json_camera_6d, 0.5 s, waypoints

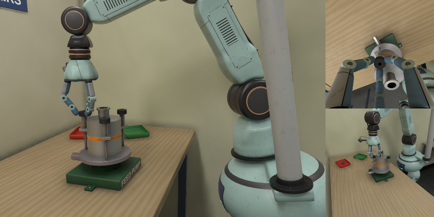R -236 6 751, 0 98 21, 96 -6 28, 27, tips 0 -21 146, 19 10 147, -19 11 147. Base. Camera 356, 0 -98 -20
{"arm": {"position": [-0.236, 0.006, 0.751], "rotation": [-0.284, -0.198, 0.938, 0.959, -0.061, 0.277], "gripper": 0.027, "thumb": [0.000, -0.021, 0.146], "index": [0.019, 0.010, 0.147], "middle": [-0.019, 0.011, 0.147]}, "base": [0.000, 0.000, 0.000]}

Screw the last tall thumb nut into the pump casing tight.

{"arm": {"position": [-0.236, -0.002, 0.751], "rotation": [-0.842, -0.107, 0.528, 0.539, -0.170, 0.825], "gripper": 0.037, "thumb": [0.000, -0.027, 0.146], "index": [0.024, 0.014, 0.147], "middle": [-0.023, 0.013, 0.147]}, "base": [0.000, 0.000, 0.000]}
